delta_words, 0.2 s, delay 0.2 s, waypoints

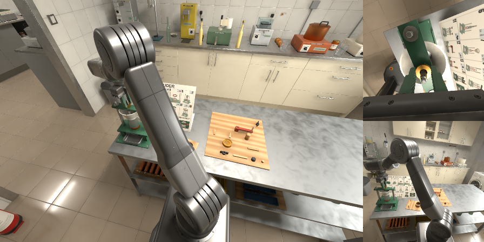R -292 495 631, 0 100 0, 45 0 89, 29. Base. Head 13 45. Camera 762, 0 71 71, 100 0 0

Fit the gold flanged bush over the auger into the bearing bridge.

R left 3 down 3 away 2 tipaway 0 close 29 B500500500 E498500
